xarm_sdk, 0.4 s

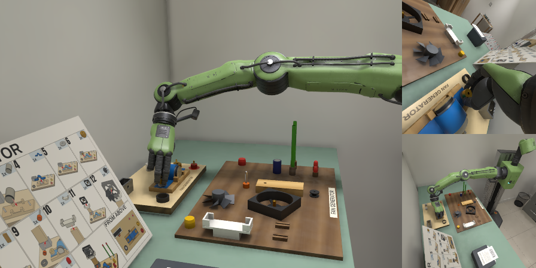R 341 -729 60, 9 -16 -98, 87 50 0, 16, tips 15 31 124, 24 63 126, 6 61 124, -10 40 62. Base. Camera 1083 -176 428, -83 -48 -27, -49 87 -3
arm.set_servo_cartesian([340.8, -729.4, 59.8, -180.0, 10.6, 119.8])
arm.set_gripper_position(140)
arm.move_thumb(14.7, 31.3, 123.8)
arm.move_index(23.7, 63.0, 125.5)
arm.move_middle(5.9, 61.2, 124.2)
arm.move_ring(-9.8, 40.4, 61.9)
base.move(0.0, 0.0, 0.0)

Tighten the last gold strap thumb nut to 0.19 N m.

arm.set_servo_cartesian([341.0, -730.7, 59.9, -180.4, -4.9, 90.8])
arm.set_gripper_position(6)
arm.move_thumb(18.3, 53.1, 116.1)
arm.move_index(21.6, 49.0, 120.5)
arm.move_middle(5.5, 51.7, 120.2)
arm.move_ring(-9.8, 41.5, 57.3)
